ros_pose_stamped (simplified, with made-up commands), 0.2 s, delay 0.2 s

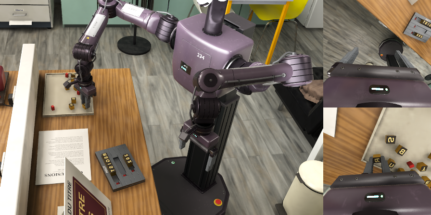R 422 -363 856, 0 0 -100, 1 -100 0, 21. L 457 332 1126, 0 0 -100, 0 -100 0, 110. Base. Camera 1175 827 2029, -56 -52 -64, -74 67 10
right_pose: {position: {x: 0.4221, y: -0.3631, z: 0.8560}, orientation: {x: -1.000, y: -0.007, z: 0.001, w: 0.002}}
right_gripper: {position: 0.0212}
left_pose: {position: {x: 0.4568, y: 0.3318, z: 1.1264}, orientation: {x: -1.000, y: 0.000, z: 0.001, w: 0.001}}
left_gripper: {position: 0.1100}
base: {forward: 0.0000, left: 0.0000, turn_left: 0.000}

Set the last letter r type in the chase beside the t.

right_pose: {position: {x: 0.4257, y: -0.3527, z: 0.8862}, orientation: {x: -1.000, y: 0.018, z: 0.000, w: 0.002}}
right_gripper: {position: 0.0002}
left_pose: {position: {x: 0.4564, y: 0.3317, z: 1.1266}, orientation: {x: -1.000, y: 0.000, z: 0.001, w: 0.000}}
base: {forward: 0.0000, left: 0.0002, turn_left: 0.000}
